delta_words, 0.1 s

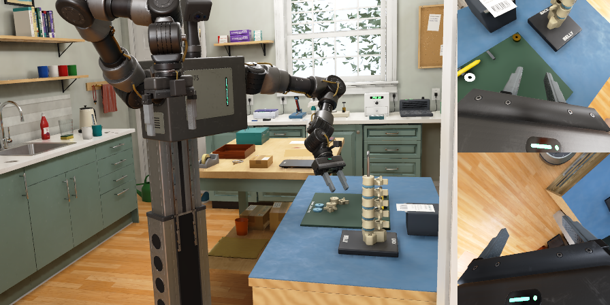R -143 147 1178, 0 100 0, 74 0 67, 110. L 370 459 1715, 25 71 -66, -93 0 -36, 45. Base. Camera 577, -1 18 98, 100 5 0

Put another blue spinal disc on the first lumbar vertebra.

R right 0 tipaway 0 L left 22 down 21 away 64 cw 4 B500500500
